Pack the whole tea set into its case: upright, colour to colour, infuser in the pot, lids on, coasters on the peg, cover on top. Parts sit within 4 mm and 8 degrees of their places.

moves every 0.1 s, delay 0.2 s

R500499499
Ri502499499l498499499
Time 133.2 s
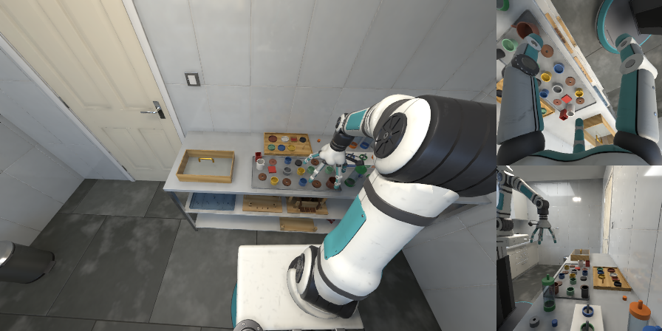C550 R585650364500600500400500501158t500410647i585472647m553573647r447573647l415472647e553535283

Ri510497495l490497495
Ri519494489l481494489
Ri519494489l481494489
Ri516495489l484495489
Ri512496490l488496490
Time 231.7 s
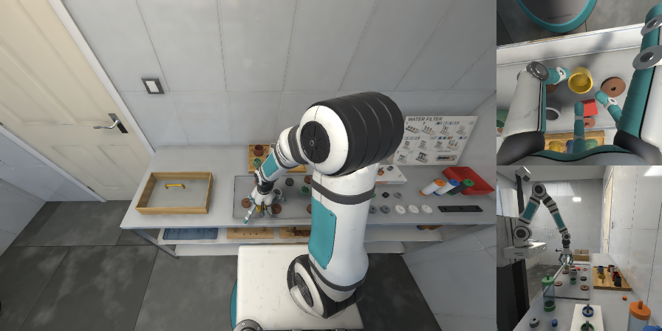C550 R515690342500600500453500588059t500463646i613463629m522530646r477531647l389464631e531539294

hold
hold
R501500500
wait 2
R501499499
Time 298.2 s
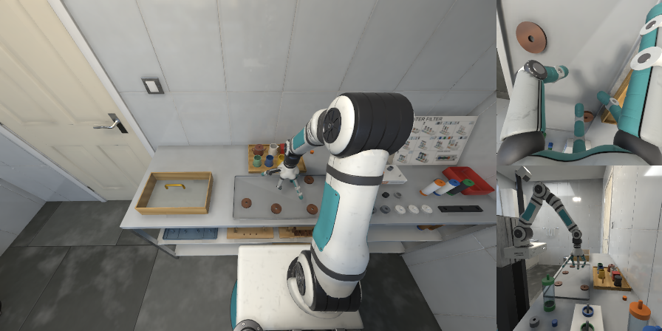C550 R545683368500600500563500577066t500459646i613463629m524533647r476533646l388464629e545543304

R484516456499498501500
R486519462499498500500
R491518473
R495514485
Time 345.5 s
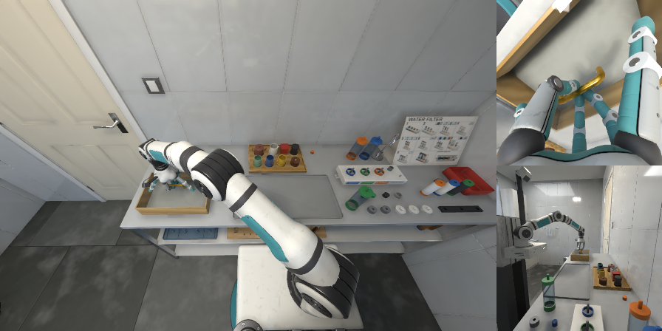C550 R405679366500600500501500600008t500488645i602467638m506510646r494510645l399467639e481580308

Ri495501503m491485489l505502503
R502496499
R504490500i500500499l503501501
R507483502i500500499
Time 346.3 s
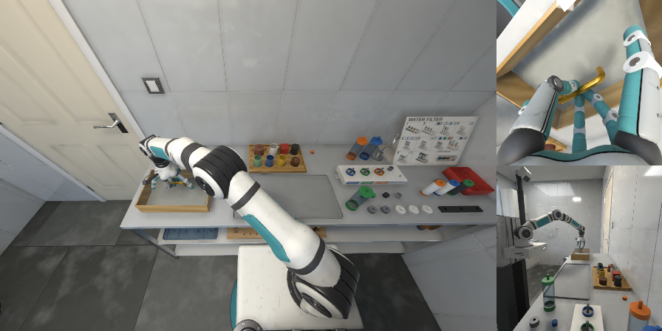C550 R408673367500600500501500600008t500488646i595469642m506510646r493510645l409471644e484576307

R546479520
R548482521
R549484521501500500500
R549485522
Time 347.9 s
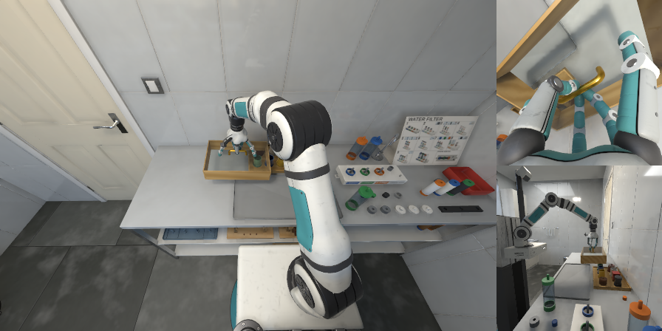C550 R488655404497600503501497600007t500488646i589471645m507510646r493510645l411471645e523552313

R550497522501500500500
R550497522
R550497522501500500500
R549497522501500500500
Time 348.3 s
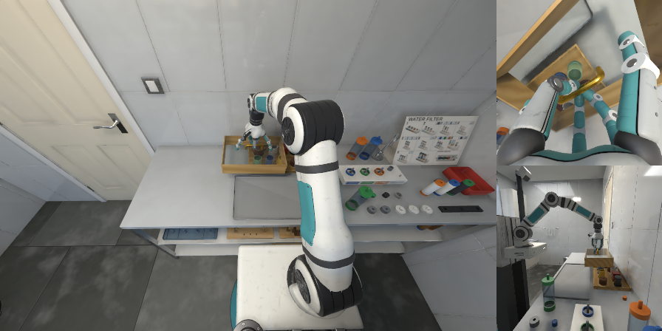C550 R510655414497600504501496600007t500488646i589471645m507510646r493510646l411471645e531554318

R546497520
R541497517501500500500
R534497514
R526497511501500500500m493484489
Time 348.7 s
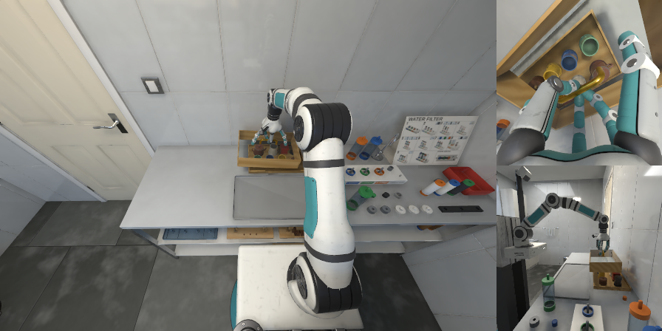C550 R531654423496600505501495600007t500488646i589471645m506510646r493510646l411471645e539559323

R519497507
R514497505501500500500
R510497503
R507497502
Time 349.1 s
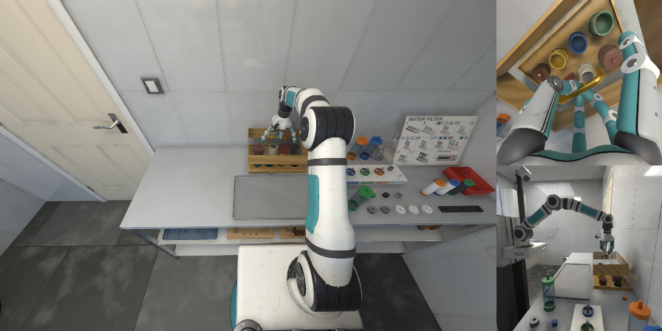C550 R542654428496600506501494600007t500488646i589471645m507510646r493510646l411471645e544563327

R506497501
R504497500
hold
R501497499
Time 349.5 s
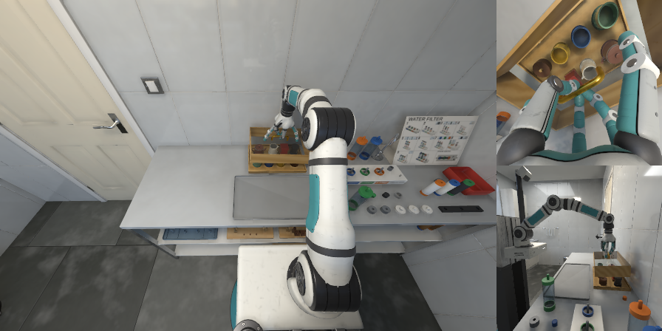C550 R546655430496600506501494600007t500488646i589471645m507510646r493510646l411471645e545564328

hold
hold
Rm494484490r505486491
hold
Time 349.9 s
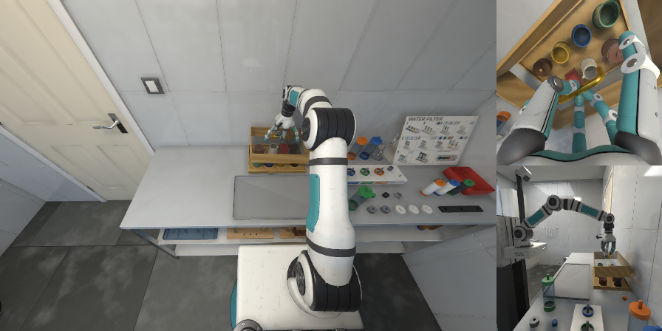C550 R546655430496600506501494600007t500488646i589471645m507510646r493510646l411471645e545564328

hold
R500499500
R499502501
R499508501
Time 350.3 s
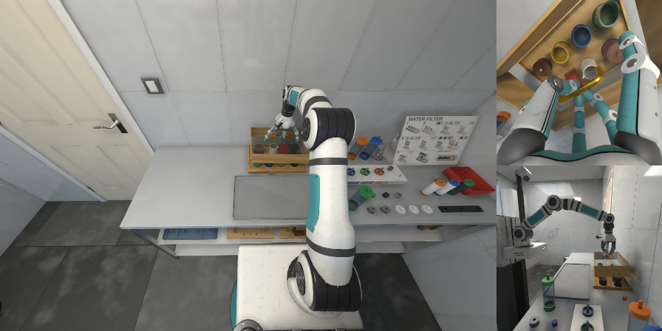C550 R546655430496600506501494600007t500488646i589471645m507510646r493510646l411471645e545564328

R499512501
R500515500
R500516500
R501515499
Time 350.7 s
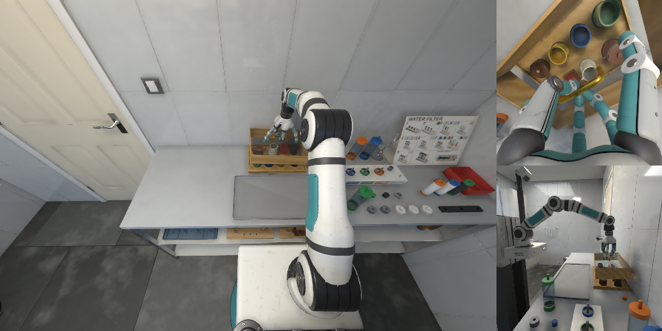C550 R545659431496600506501494600007t500488646i589471645m507510646r493510646l411471645e545566329

R501514498
R501511499
R501509498
R501505498
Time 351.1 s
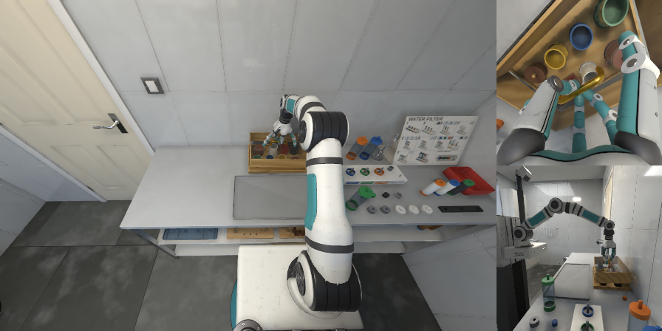C550 R545667431496600506501494600007t500488646i589471645m507510646r493510646l411471645e545569331

R502502497
R503499497
R503498497
R502499498
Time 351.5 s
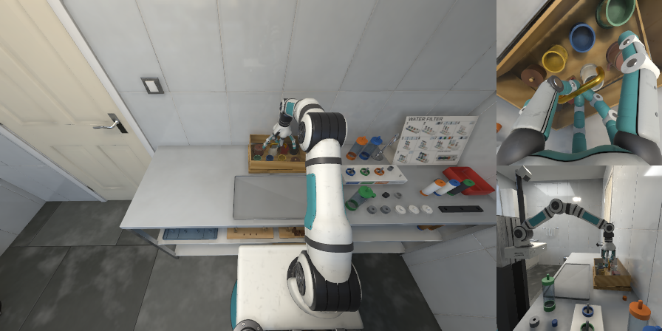C550 R545670431496600506501494600007t500488646i589471645m507510646r493510646l411471645e545570332

R500502500499500499500
R498505502497500497500
R497506502497500497500
R497506502498500498500
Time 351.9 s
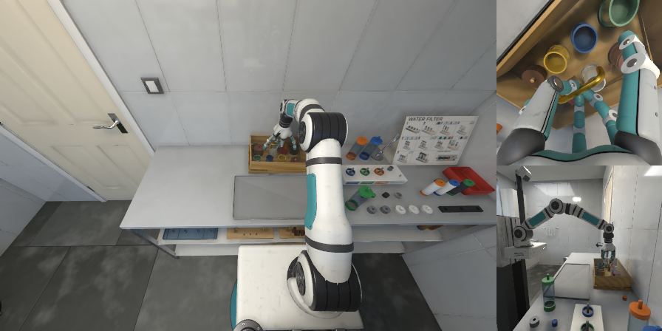C550 R546672431497600505501495600007t500488646i589471645m507510646r493510646l411471645e545570333

R498504502498500498500
R499502501
R499500500
R500498499500500500500
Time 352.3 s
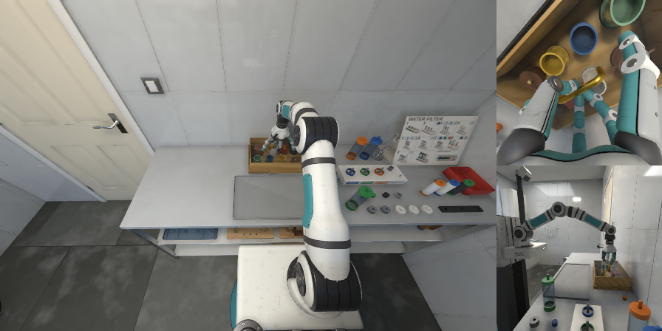C550 R545675432501600501501499600007t500488646i589471645m507510646r493510646l411471645e544576336

hold
Rt501519487m495483490r504485491
hold
R501500499t500515491m495488493r504489494
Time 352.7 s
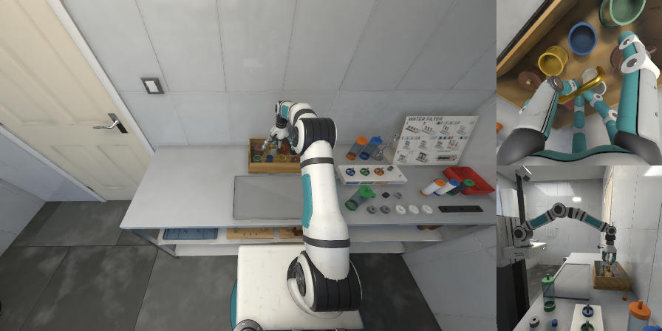C550 R544676432501600501501499600007t500488646i589471645m507509646r493510646l411471645e543576336

Rt500505497m499496498r501496498
Rt500499500m500501500r500501500
hold
Rm501501500r499501500
Rt500500499
Rt500497500i502499499m502503500r498502500l498499499
Rt500493500i509497495m505506500r495505500l491497496
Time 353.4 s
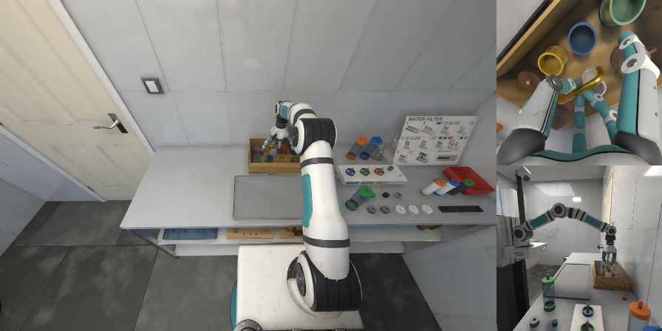C550 R544676433501600501501499600011t500486646i589471645m508511647r492511646l411471645e544577337

Rt500493500i513496492l487496493
Rt500496500i513496492m503504500l487496492
Ri512496492l488496491
Rt500500501i509497494l488496491
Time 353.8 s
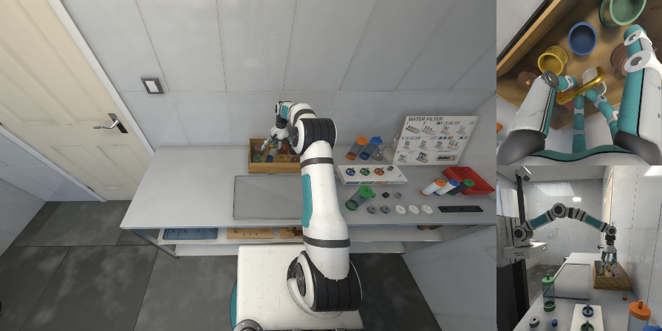C550 R544676433501600501501499600023t500480646i597469640m512516646r488515646l402468640e544577337

Ri508497494
Ri507498494l494498495
hold
Ri503499497
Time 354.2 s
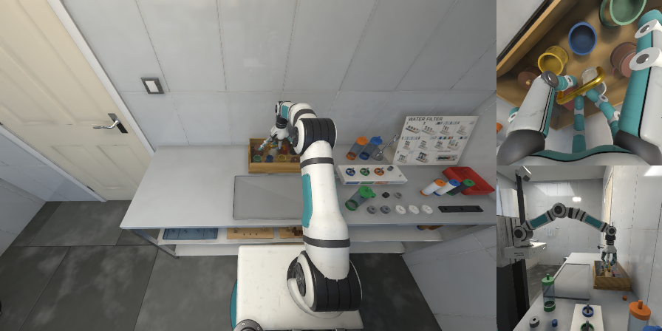C550 R544676433501600501501499600025t500479647i609465633m512517646r487516646l388464630e544577337

R501497498
R501486498
R501473499t500498500m501502500r499502500
R501462500t500497500m502502500r499503500
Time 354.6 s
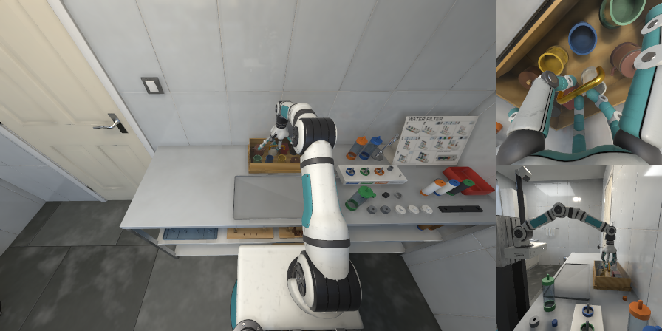C550 R544675432501600500501500600025t500479647i612464629m512517646r487516646l388464630e544576336

R501457499t500498500r499502501
R501455499t500496500m503503501r498504501
R500457499t500499500m501502500r499502500
R500465499t500495500m503504500r497504500
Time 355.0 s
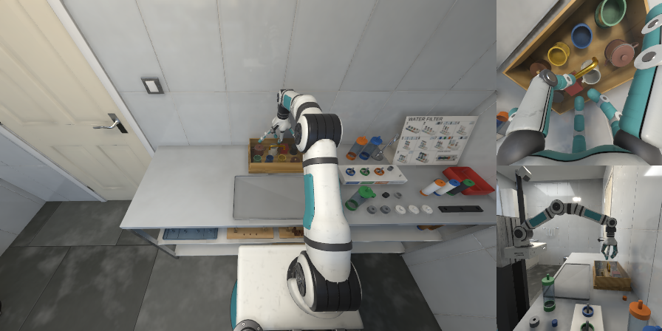C550 R544659432501600501501499600030t500477647i612464629m514519646r486519647l388464630e544571333

R501477499t500496500m503504500
R501488499
Rm501502500
Rr499501500
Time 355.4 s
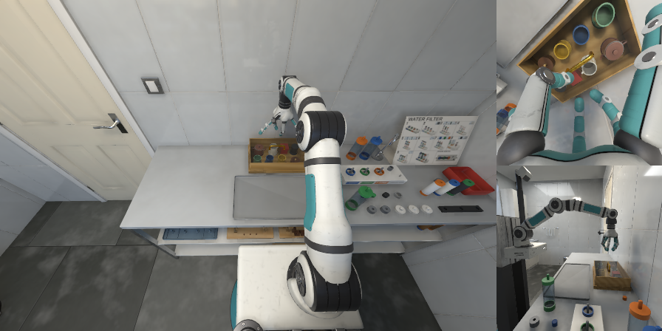C550 R544646433501600501501499600039t500472647i612464629m516522647r484522647l388464630e543568331

hold
hold
hold
hold
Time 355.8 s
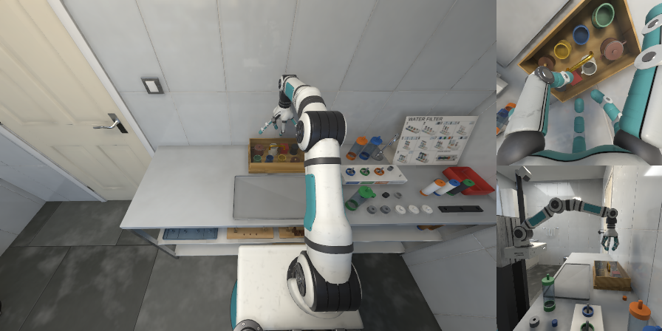C550 R544646433501600501501499600042t500471647i612464629m517524647r483523647l388464630e543568331

hold
hold
hold
hold
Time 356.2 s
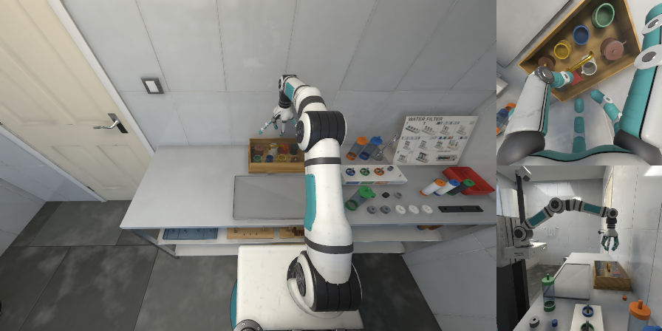C550 R544646433501600501501499600042t500471647i612464629m517524647r483524647l388464630e543568331

done
